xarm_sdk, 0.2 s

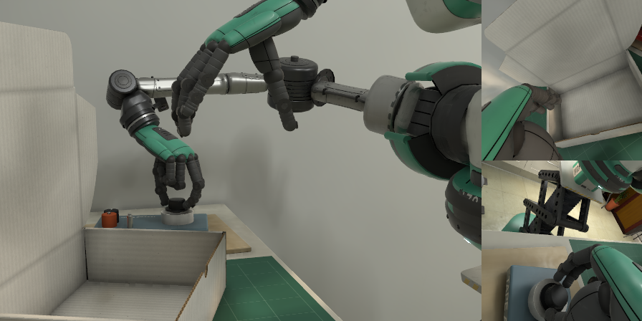R 514 -332 75, 0 2 -100, -82 58 1, 35, tips 15 21 124, 24 72 125, 6 71 125, -10 40 66, -21 39 60. L 464 49 244, -1 0 -100, -100 0 1, 96, tips 15 12 123, 21 -106 124, 4 -106 125, -13 -107 122, -28 -104 102. Base. Camera 560 661 296, -16 -98 -15, -99 16 -1
right.set_servo_cartesian([513.7, -332.3, 75.0, 179.6, 0.8, -125.1])
right.set_gripper_position(313)
right.move_thumb(15.1, 21.2, 124.3)
right.move_index(24.0, 71.8, 125.2)
right.move_middle(6.2, 71.4, 125.2)
right.move_ring(-9.8, 40.2, 65.8)
right.move_little(-21.4, 38.7, 59.9)
left.set_servo_cartesian([463.9, 49.4, 244.5, 179.6, -0.2, -89.9])
left.set_gripper_position(850)
left.move_thumb(15.1, 12.0, 123.1)
left.move_index(21.1, -105.7, 124.2)
left.move_middle(4.0, -106.3, 125.3)
left.move_ring(-12.5, -106.9, 121.6)
left.move_little(-28.1, -104.4, 102.2)
base.move(0.0, 0.0, 0.0)

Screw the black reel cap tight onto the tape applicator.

right.set_servo_cartesian([513.7, -333.1, 74.1, 179.6, 0.3, -99.2])
right.set_gripper_position(311)
right.move_thumb(14.8, 21.5, 123.8)
right.move_index(23.9, 71.1, 125.4)
right.move_middle(6.2, 71.0, 125.1)
right.move_little(-21.1, 39.1, 59.6)
left.set_servo_cartesian([463.4, 49.5, 244.6, 179.6, -0.2, -89.9])
base.move(0.0, -0.1, 0.0)
